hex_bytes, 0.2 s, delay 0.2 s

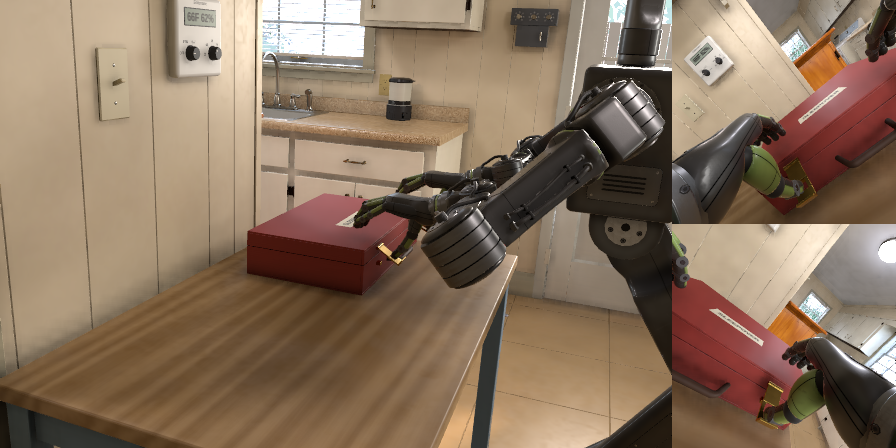R 195 363 1414, -52 83 21, -77 -56 32, 78, tips 15 1 124, 21 94 126, 3 94 126, -13 94 122, -27 93 108. L 105 366 1207, -48 83 27, 71 56 -43, 75, tips 15 -4 125, 21 -94 125, 4 -94 125, -13 -94 122, -27 -94 107. Base. Camera 461, 1 27 96, 100 -4 0

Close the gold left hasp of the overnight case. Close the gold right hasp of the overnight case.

7FC8008587BB7EC7F12A38008008008008008008008008008008008008008008007F380285E8358017FC22080781F7FC800800800800800800800800800800800800800800800
